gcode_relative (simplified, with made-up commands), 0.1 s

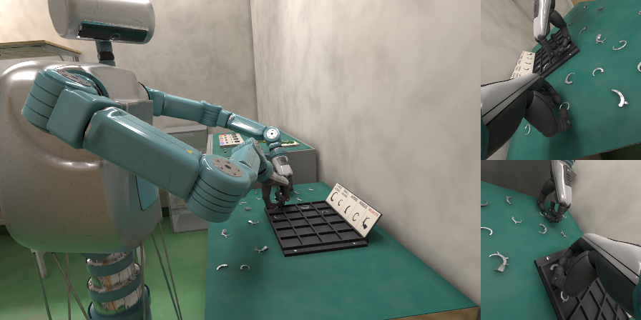R 500 34 15, 0 0 -100, 87 50 0, 0, tips 18 38 106, 19 53 108, 7 44 67. L 558 197 -4, 0 0 -100, -21 98 0, 6, tips 17 -32 106, 18 -61 108, 7 -44 74. Base. Camera 338 -770 372, 7 97 -23, 99 -9 -8

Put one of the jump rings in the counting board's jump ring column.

T1 G91 G1 X0.1 Y-0.1 Z-0.4 A0.2 B0.2 C0.0 S0.0
T1 M100 (thumb) 0.4 -1.1 0.1
T1 M100 (index) 0.0 1.6 0.2
T2 G91 G1 X0.0 Y0.0 Z0.0 A0.0 B0.0 C0.0 S0.8
T2 M100 (index) -0.1 2.0 0.0
